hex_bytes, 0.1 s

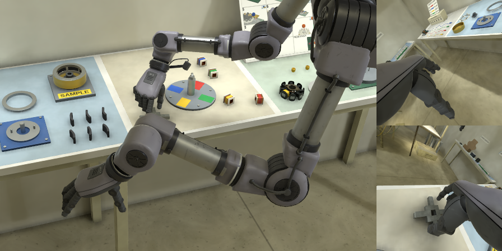R -53 1102 1467, 0 100 0, -45 0 -89, 44, tips 15 6 124, 24 87 125, 5 43 74, -11 40 66, -27 37 59. L -156 943 900, 0 100 0, 99 0 -13, 96, tips 15 12 123, 26 -105 124, 5 -106 125, -16 -106 122, -40 -102 103. Base. Camera 1131, 3 62 79, 100 -5 0

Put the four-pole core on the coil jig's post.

7FE800818800800800887800800800800800800800800800800800800800800800800800800800800800000800800800800800800800800800800800800800800800800800800
